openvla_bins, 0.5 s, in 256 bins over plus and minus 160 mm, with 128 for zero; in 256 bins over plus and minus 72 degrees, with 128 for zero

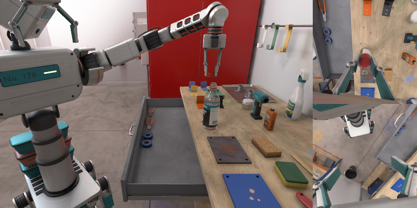R -339 -192 592, 3 92 39, 73 -29 62, 144. L 273 -159 916, 2 92 39, 97 7 -22, 33. Camera 650, -3 -92 -39

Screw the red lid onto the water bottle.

128 128 128 128 128 128 255 130 148 91 128 104 117 0
